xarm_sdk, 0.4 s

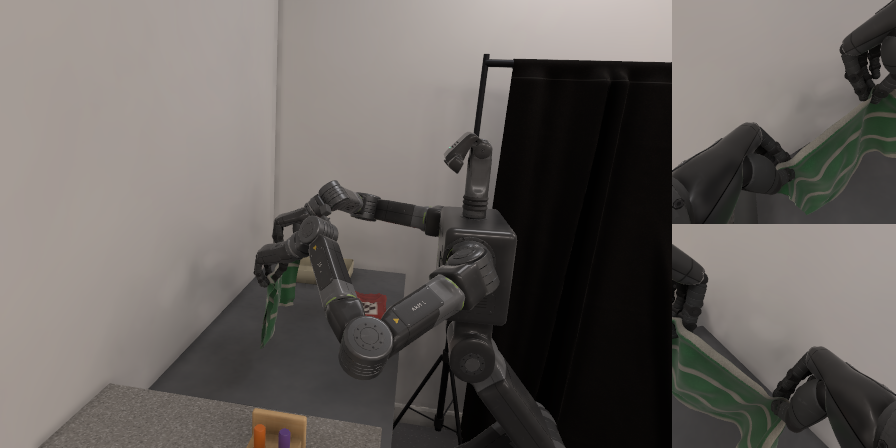R 537 -15 323, 24 5 -97, 95 21 25, 0, tips 15 27 123, 20 40 122, 6 41 122, -12 47 122, -28 49 110. L 514 162 298, 20 -25 -95, -97 11 -23, 0, tips 16 -38 125, 21 -52 126, 2 -48 125, -13 -47 121, -28 -49 110. Base. Camera 178 1270 760, 15 -96 -26, -98 -17 6
right.set_servo_cartesian([537.4, -14.7, 323.3, 165.6, 0.1, 102.3])
right.set_gripper_position(0)
right.move_thumb(15.0, 27.4, 123.2)
right.move_index(20.4, 40.2, 121.8)
right.move_middle(5.9, 40.8, 122.1)
right.move_ring(-12.2, 46.5, 121.9)
right.move_little(-27.9, 48.8, 109.5)
left.set_servo_cartesian([513.7, 162.0, 298.3, -166.2, -12.9, -99.6])
left.set_gripper_position(0)
left.move_thumb(15.5, -38.3, 124.9)
left.move_index(21.4, -51.6, 126.0)
left.move_middle(1.9, -48.0, 124.8)
left.move_ring(-12.6, -46.8, 121.4)
left.move_little(-27.6, -48.9, 109.5)
base.move(0.0, 0.0, 0.0)

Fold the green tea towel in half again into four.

right.set_servo_cartesian([534.2, 3.6, 314.7, 167.3, 0.2, 105.9])
right.move_thumb(18.2, 54.6, 112.5)
right.move_index(18.3, 28.4, 115.2)
right.move_middle(4.6, 37.2, 119.5)
right.move_little(-27.8, 48.8, 109.5)
left.set_servo_cartesian([521.3, 186.4, 309.9, -167.3, -2.8, -105.2])
left.move_thumb(20.0, -76.7, 104.3)
left.move_index(18.6, -28.4, 114.9)
left.move_middle(4.5, -38.8, 120.1)
left.move_ring(-12.6, -46.7, 121.4)
left.move_little(-27.1, -49.5, 109.4)
